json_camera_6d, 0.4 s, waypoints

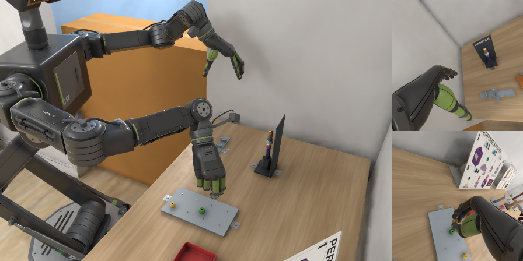R 50 165 910, 2 84 55, 28 52 -81, 5, tips 15 36 123, 24 57 125, 6 56 125, -10 41 57, -22 41 52. L 89 -190 1126, 1 83 56, -99 -7 12, 96, tips 15 12 123, 21 -106 124, 4 -106 125, -13 -107 122, -28 -104 102. Base. Camera 1515, -1 -83 -56
{"right": {"position": [0.050, 0.165, 0.910], "rotation": [0.960, -0.169, 0.225, 0.280, 0.522, -0.805], "gripper": 0.005, "thumb": [0.015, 0.036, 0.123], "index": [0.024, 0.057, 0.125], "middle": [0.006, 0.056, 0.125], "ring": [-0.010, 0.041, 0.057], "little": [-0.022, 0.041, 0.052]}, "left": {"position": [0.089, -0.190, 1.126], "rotation": [-0.140, 0.552, -0.822, -0.990, -0.072, 0.120], "gripper": 0.096, "thumb": [0.015, 0.012, 0.123], "index": [0.021, -0.106, 0.124], "middle": [0.004, -0.106, 0.125], "ring": [-0.013, -0.107, 0.122], "little": [-0.028, -0.104, 0.102]}, "base": [0.000, 0.000, 0.000]}

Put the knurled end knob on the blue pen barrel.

{"right": {"position": [0.048, 0.120, 0.920], "rotation": [0.743, -0.380, 0.551, 0.669, 0.404, -0.624], "gripper": 0.000, "thumb": [0.016, 0.044, 0.121], "index": [0.022, 0.052, 0.124], "middle": [0.006, 0.052, 0.123], "ring": [-0.011, 0.042, 0.056], "little": [-0.022, 0.042, 0.051]}, "left": {"position": [0.089, -0.190, 1.126], "rotation": [-0.140, 0.553, -0.821, -0.990, -0.073, 0.120], "gripper": 0.096, "thumb": [0.015, 0.012, 0.123], "index": [0.021, -0.106, 0.124], "middle": [0.004, -0.106, 0.125], "ring": [-0.013, -0.107, 0.122], "little": [-0.028, -0.104, 0.102]}, "base": [0.000, 0.000, 0.000]}
